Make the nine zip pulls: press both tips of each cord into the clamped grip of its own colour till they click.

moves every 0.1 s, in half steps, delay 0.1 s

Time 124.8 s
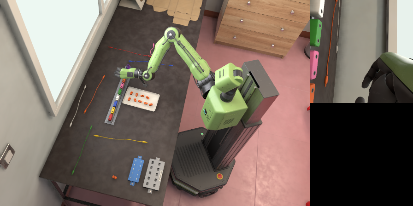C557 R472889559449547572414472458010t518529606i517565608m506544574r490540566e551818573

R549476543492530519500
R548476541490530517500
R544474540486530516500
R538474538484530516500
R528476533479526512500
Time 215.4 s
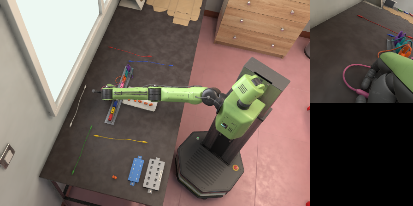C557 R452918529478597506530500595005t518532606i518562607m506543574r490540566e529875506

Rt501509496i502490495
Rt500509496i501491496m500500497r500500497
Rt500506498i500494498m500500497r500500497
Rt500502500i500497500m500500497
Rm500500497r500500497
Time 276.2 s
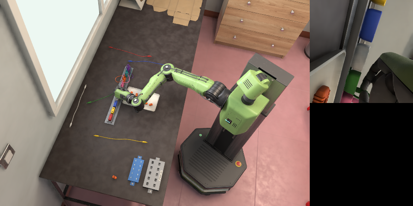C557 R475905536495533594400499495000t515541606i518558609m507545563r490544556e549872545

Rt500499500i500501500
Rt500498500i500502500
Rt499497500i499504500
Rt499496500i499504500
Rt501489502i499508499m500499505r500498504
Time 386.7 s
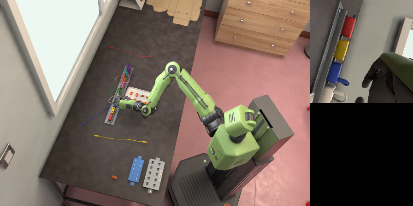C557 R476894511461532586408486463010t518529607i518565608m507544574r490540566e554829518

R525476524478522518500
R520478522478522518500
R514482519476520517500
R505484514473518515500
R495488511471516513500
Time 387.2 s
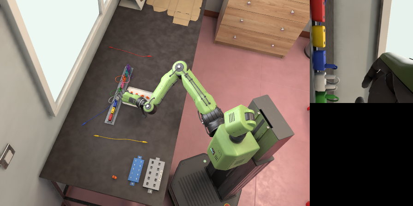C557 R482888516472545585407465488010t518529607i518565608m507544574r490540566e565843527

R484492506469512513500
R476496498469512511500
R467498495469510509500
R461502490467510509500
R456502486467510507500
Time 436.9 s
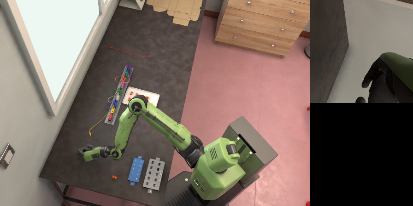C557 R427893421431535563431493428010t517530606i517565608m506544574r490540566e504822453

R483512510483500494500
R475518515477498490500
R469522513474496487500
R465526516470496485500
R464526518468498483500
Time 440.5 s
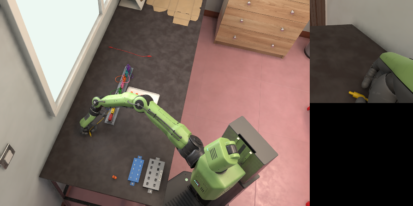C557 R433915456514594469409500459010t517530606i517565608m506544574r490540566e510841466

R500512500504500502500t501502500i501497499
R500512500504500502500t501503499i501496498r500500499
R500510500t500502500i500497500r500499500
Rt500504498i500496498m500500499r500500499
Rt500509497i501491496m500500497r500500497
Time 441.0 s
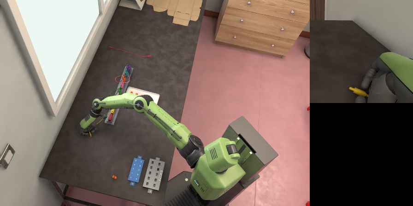C557 R433918457512595473409500459006t518532606i518562607m506544574r490540565e510841466

Rt501514494i502487493
Ri502489495m500500497r500500497
Rt501510496i502491496m500500497r500500497
Rt501508497i502492497m500500497
Rt501508496i502491495m500500497r500500497
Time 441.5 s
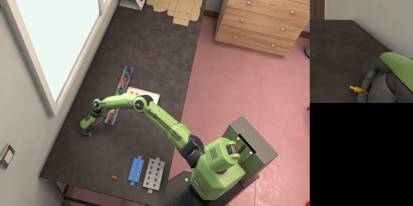C557 R433918457512595473409500459000t518538604i519557605m506544570r490540562e510841466

Rt501509495i501490494m500500497r500501497
Rt501511495i501488494m500500497
R500500498m500500497r500501498
R500490500496500498500
R498478500494500497500m500501498r500501498
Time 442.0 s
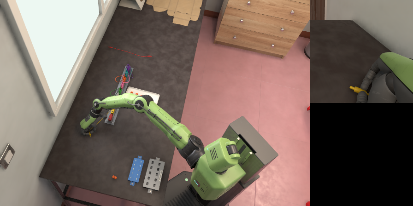C557 R433918457512595473409500459000t518539604i519557607m506544565r490541558e510841466

R492472503496498500500t501509495i502489493
R485472508501498508500t500505498i501493496m500501498r500501499
R473480515510498517500t500503499i501495497r500501499
R464486520517496524500
R460488520519496528500
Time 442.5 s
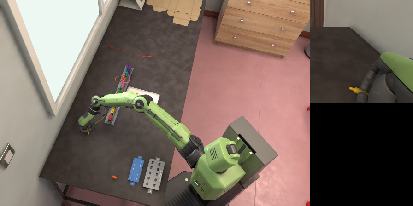C557 R429912459507596473409495458000t518538605i519557607m506545562r490543556e510840466

R460486522521498530500t500505498i501493497
R460488524523498530500
R462488522523498530500
R464490522523498530500
R468490521525500528500
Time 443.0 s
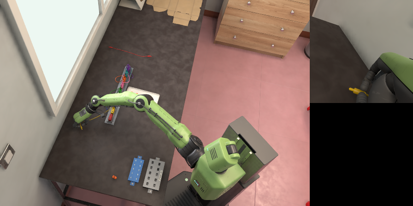C557 R417909465481598493414480453000t518538606i519556608m506545562r490543555e511840467

R472494521525502528500
R476494519525502528500
R478498518525502528500t501506497i502493496m500500501
R480498516527504527500i502494496
R483498514527506527500i501494496
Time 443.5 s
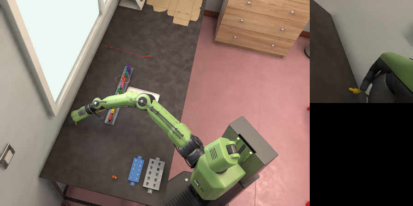C557 R409907472457589516420470448000t518538606i519556608m506545562r490543555e514842470

R487496511527508525500i500494497
R491498509527512523500
R494500505526514521500
R496500500526518519500
R498500496524524516500
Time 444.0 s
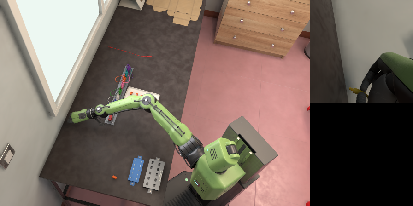C557 R405906476442570541422466447000t518538606i519556608m506545563r490543555e519852474

R501498494521528510500
R503496492519532504500t500507496i501493496
R507494489516534498500t500507497i501494497
R515492486513534491500i501493496
R530486495513534487500i501494497
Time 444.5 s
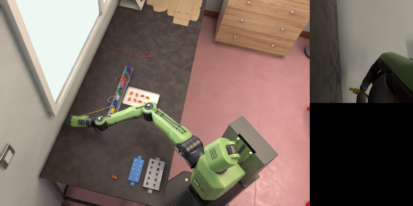C557 R406905475452557567412469463000t518538606i519556608m506545563r490543555e521872471

R545480505514532484500
R558480512516530484500
R564480514516530484500t501508496i502492495
R570482515517532486500t501509495i502491494
R574484516517532486500t501511494i502489493
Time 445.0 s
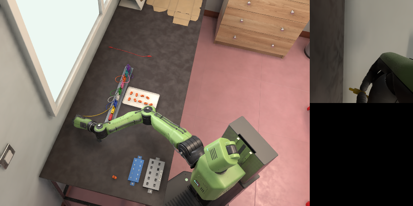C557 R419901476482551584402485488000t518538606i519556608m506545563r490543555e519875469

R572484519519528488500t501512493i502488493
R568486517517526488500t502513492i503487492
R560488514515522490500t502514491i503486491
R547492511511518493500
R527494509508510495500
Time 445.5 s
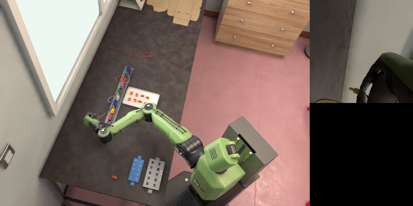C557 R438897480508538592401495511000t518538606i519556608m506545563r490543555e521871472

R511496505t501510495i502490494m500500499
R502498502500502500500t500506497i501494496
hold
hold
Rt501506497
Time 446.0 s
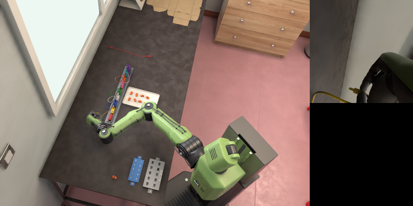C557 R442896481514534593401497516000t518538606i519556608m506545562r490543555e521870472

hold
B491500500
B476500500
B463500498
B457500495
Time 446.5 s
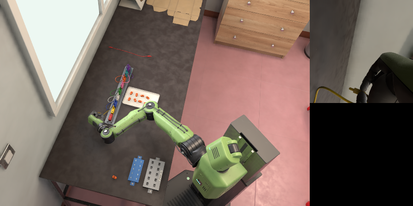C557 R446896483513534593401497515000t518538606i519556608m506545562r490543555e524870474

B461501495
B474501496
R498502496
hold
hold
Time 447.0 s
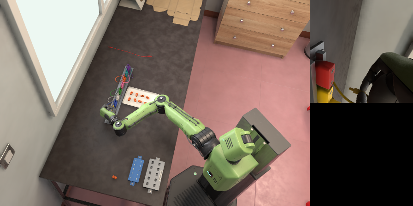C557 R460896494514535593401497516000t518538606i519556608m506545562r490543555e538870484

hold
hold
hold
hold
hold
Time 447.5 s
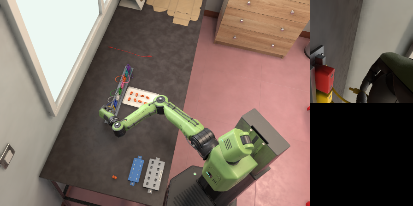C557 R459896493514534593401497516000t518538606i519556608m506545562r490543555e538870484

hold
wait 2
R506496501502504500500
R512490503502508498500
R519484504504512496500
R521482504504512496500
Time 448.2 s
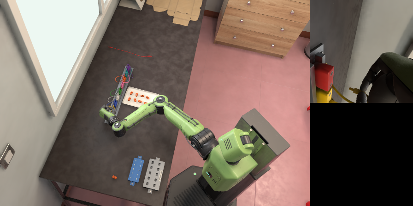C557 R460895493516534593402497518000t518538606i519556608m506545562r490543555e538870484

R518496502504508498500
R514514503
R508526501502498500500
R502526500502494500500
R500516500
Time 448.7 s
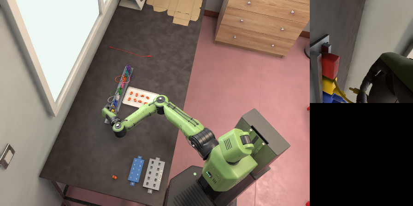C557 R464896494522531593403499523000t518538606i519556608m506545562r490543555e538870484

hold
hold
hold
hold
R500500498500500500500
hold
R500500500
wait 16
R500504496498500498500t501508496i502492496m500500501r500500501
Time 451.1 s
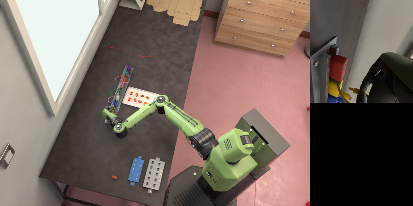C557 R464898494520531593402499521000t518538606i519556608m506545562r490543555e539870484

R501510494496500498500t501509495i502491495
R502514496498498498500t501510495
R502516498500496500500i501490494
R500516500500496500500
R500510500500496500500
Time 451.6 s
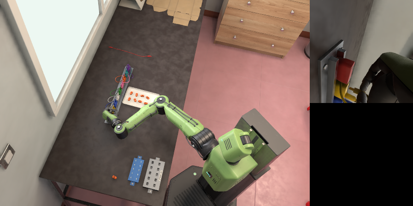C557 R464901493518532593402500519000t518538606i518556608m506545563r490543556e539871484

R500508500
R500508500500498500500
Rt501511494i502489494
Rt502513493i503487492
Rt502515491i503485490
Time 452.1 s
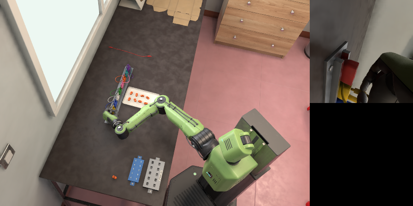C557 R464903493517532593402500517000t517539606i518556608m506545563r490543556e540871485

Rt503517490i504484489
Rt504521485i505479484
R500504500t506527478i507474477
R500506502t506528477i507473476
R502508502
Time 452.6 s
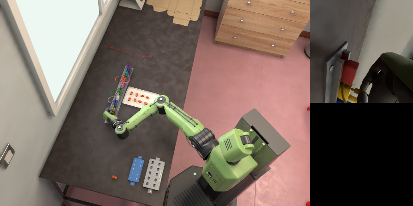C557 R464903493517532593402500517000t517539606i518556608m506545563r490543556e540871485

R502510502
R502514502
R504514502500498500500
R504516502
R504518504
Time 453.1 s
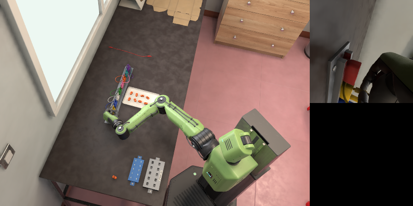C557 R465904493516532593401499517000t516541605i518558609m506545563r490543556e540871485

R504516504t507526478i508471474
R506512501
R504514502
R502514502500498498500
hold
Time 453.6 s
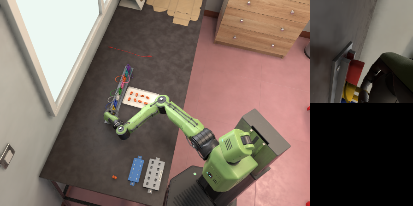C557 R465905494515532593401499517000t516542605i518558609m506545563r490543556e540871485

Rt506525478i507471476
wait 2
R500508502500502496500
R500502502500504496500t505520485i505476483
R502500502t502508496i502491496
Rt500499500i500501500
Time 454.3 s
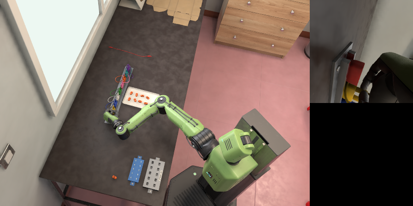C557 R465905494516533593402500517000t516542605i518558609m506545563r490543556e540871485

Rt499498500i499502500
R502502502t500497500i499504500
Rt500495500i499504500
Rt501490501i499507499m500499505r500498504
Ri499505499m500498507r500499505
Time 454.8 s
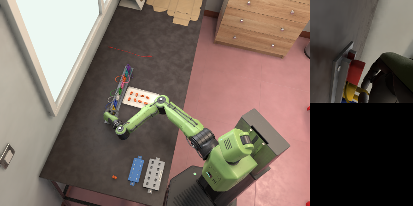C557 R465905494517532593402500518000t516538606i518562609m506545563r490543556e540871485

Rt501494501i500501499m500498508r500499505
Rt501498500m500500506r500499505
Rt501499500m500501504r500499505
Ri500499500m500501503r500499504
hold
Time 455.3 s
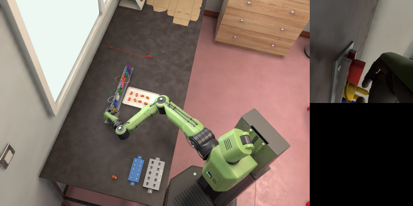C557 R465905494517532593402500518009t517530606i517565608m506543572r490541564e540871485

hold
R498490484500494500500
R495480468500490500500
R492466465500492500500
R490456465498496500500
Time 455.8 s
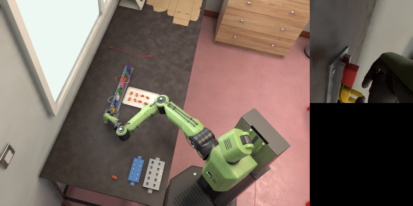C557 R464902490513532594401501513010t517529607i517565608m506543574r490541566e540871485

R488456461494494503500
R485462455492490503500
R488468459492490501500
R489476467492492501500
R494486481
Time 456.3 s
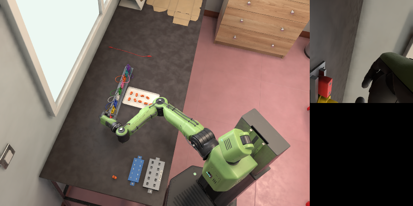C557 R461892479506538592400500506010t517529607i517565608m506543574r490541566e537872482

hold
hold
R500500500
hold
B500500506
B500500516
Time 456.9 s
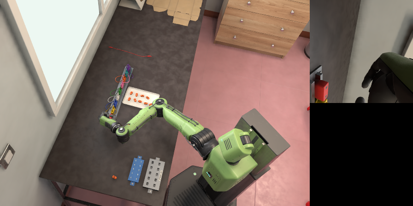C557 R460891477504539592400500505010t517529607i517565608m506543574r490541566e536873481

B500500529
R500500498500498500500 B499500540
R500498498 B499500550
R500498498 B500500559
B500500567
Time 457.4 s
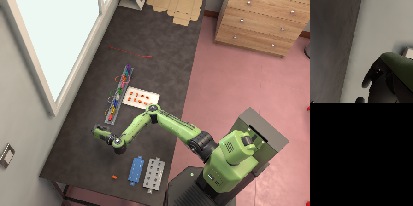C557 R450891453491539592400499490010t517529607i517565608m506543574r490541566e527873470

B499500572
B499500575
R502498500 B499500578
B499500578
B499500577
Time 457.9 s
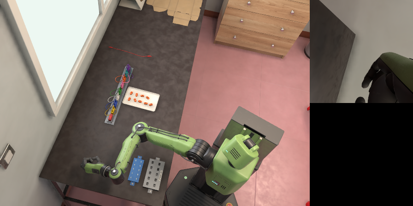C557 R440891402466539585407500463010t517529607i517565608m506543574r490541566e510873440

B499500573
B499500568
B498501562
B498501553
R500500502 B499501545
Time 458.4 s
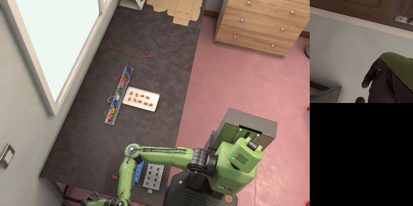C557 R444891354445539574420500441010t517529607i517565608m506543574r490541566e501873408

B499501534
B499501521
B499501509
R498500504 B498501502
R498500502500500500500 B495501499
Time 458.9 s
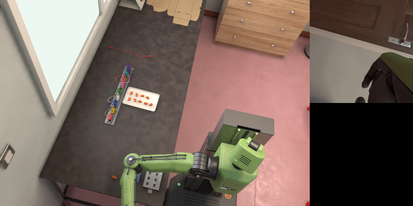C557 R449891338439539569425499434010t517529607i517565608m506543574r490541566e501873394

B490501500
B485501502
B481501504
B477500506
R502500500500500500500 B473500507
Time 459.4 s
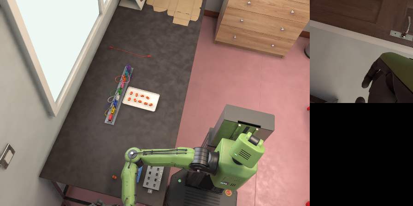C557 R449891348440539570424499435010t517529607i517565608m506543574r490541566e502873402

B468500508
B464500508
R500498502 B461499509
B457499508
B453499506
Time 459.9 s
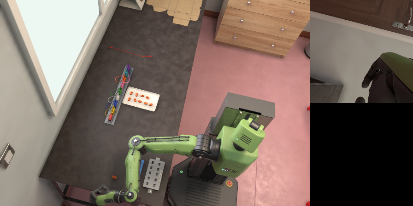C557 R453891367440539570424500435010t517529607i517565608m506543574r490541566e506873420

B450499505
B447498505
B443498503
B440498501
B438499499
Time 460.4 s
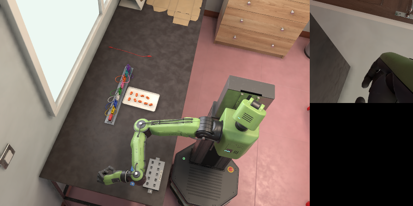C557 R460891394440539570424500435010t517529607i517565608m506543574r490541566e512873446

B436499498
B433499497
B431499497
B429499496
B428499496
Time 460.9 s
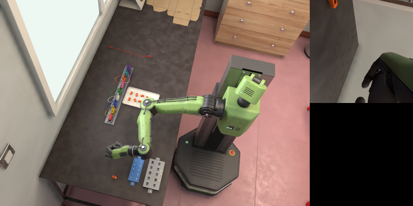C557 R468891430440539570424499435010t517529607i517565608m506543574r490541566e520873481

B427499496
B426499495
B425500495
B424500495
B424500497
